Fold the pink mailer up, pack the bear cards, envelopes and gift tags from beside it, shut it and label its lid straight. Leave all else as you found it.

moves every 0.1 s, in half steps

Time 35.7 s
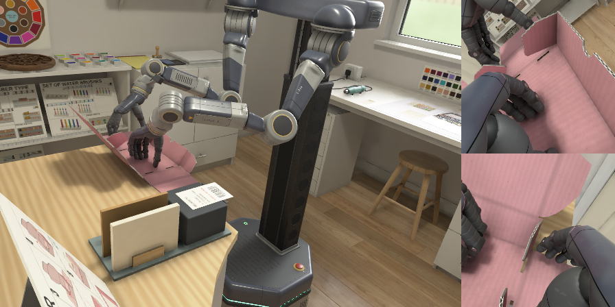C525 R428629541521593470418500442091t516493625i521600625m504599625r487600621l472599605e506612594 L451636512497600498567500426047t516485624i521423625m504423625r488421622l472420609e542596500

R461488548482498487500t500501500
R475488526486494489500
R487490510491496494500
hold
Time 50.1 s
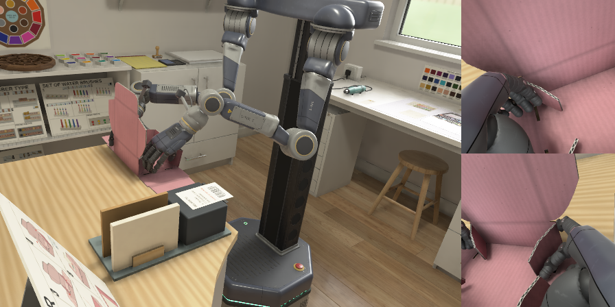C525 R436634534554557438426498433096t514468613i520632606m503565625r491533567l481534563e503610590 L461632500479595524575500567066t515494624i521413625m504413625r488413622l473411609e564613515

L554490440514496514500t500499500
L534492463510498510500i500501501
hold
hold
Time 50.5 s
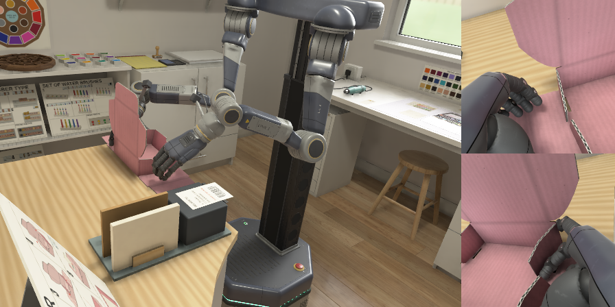C525 R436634534554557438426498433096t514468613i520632606m503565625r491533567l481534563e503610590 L468630492472591530574501568065t516493624i521413626m504413625r488413622l473411609e570615518

hold
hold
hold
Rt501504503i507496505m502499501
Rt501506504i509495505m503499502
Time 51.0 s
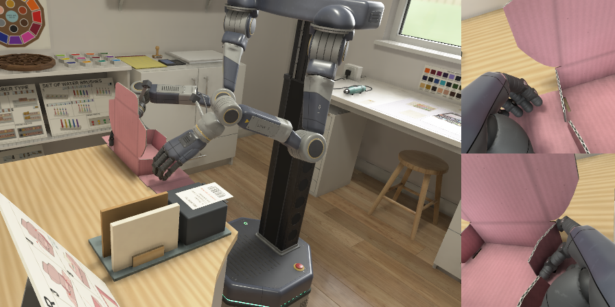C525 R436634534554557438426498433096t515469614i521632606m504565625r491533567l481534562e503610590 L468630492472591530574500568065t516493624i521413626m504413625r488413622l473411609e570615518

Ri509495505
Ri508495505
Ri505495505m497502502
Ri502495505m497504501
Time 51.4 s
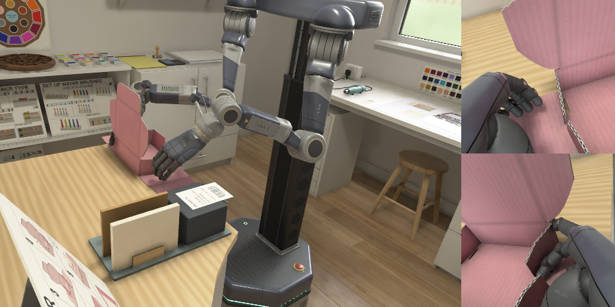C525 R436635534554557438425499434096t515472616i527633608m506563626r491533567l481534562e503610590 L468630492472591530574500568065t516493624i521413626m504413625r488413622l473411609e570615518

Ri499495504m497506500
hold
hold
hold
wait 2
